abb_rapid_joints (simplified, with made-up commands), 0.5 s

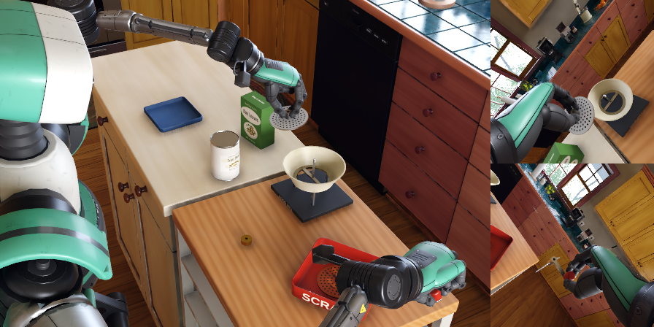R joints 80 72 -71 110 62 -38 14, 595 -252 198, 44 -1 -90, 78 50 38, 10, tips 16 32 124, 22 59 125, 6 55 125, -10 43 56, -22 41 51. L joints 123 73 -114 114 65 -52 40, 552 292 194, 18 6 -98, -97 16 -16, 5, tips 15 -37 124, 23 -57 125, 5 -58 125, -10 -43 56, -22 -42 51. Torso joints 266. Base. Camera 136 -771 922, 23 76 -61, 96 -29 0
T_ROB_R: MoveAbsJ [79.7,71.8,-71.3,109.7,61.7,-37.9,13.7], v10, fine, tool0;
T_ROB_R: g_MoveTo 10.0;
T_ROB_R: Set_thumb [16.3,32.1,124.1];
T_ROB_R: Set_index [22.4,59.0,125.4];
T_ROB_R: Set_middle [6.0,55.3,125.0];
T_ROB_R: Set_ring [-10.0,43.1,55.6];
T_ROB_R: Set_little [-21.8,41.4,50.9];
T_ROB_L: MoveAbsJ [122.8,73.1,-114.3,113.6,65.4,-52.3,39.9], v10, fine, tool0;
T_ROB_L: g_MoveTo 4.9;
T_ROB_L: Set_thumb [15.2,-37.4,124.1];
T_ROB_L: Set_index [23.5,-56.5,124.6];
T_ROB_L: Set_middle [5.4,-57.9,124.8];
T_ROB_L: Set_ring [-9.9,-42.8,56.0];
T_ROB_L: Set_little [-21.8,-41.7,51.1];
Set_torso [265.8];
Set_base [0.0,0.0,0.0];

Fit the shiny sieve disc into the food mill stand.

T_ROB_R: MoveAbsJ [79.7,71.8,-71.3,109.9,61.7,-37.9,13.7], v10, fine, tool0;
T_ROB_R: g_MoveTo 0.0;
T_ROB_R: Set_thumb [17.2,58.1,113.7];
T_ROB_R: Set_index [20.8,40.2,117.3];
T_ROB_R: Set_middle [5.2,46.6,120.5];
T_ROB_R: Set_ring [-10.2,43.4,55.4];
T_ROB_R: Set_little [-21.4,41.4,50.9];
T_ROB_L: MoveAbsJ [119.2,55.0,-113.4,97.7,80.3,-53.0,36.7], v200, fine, tool0;
T_ROB_L: g_MoveTo 0.0;
T_ROB_L: Set_thumb [15.2,-55.4,117.1];
T_ROB_L: Set_index [21.7,-47.8,121.1];
T_ROB_L: Set_middle [5.3,-48.4,120.2];
T_ROB_L: Set_ring [-10.3,-42.3,56.0];
T_ROB_L: Set_little [-21.3,-41.0,51.3];
Set_base [-0.1,-0.1,0.0];
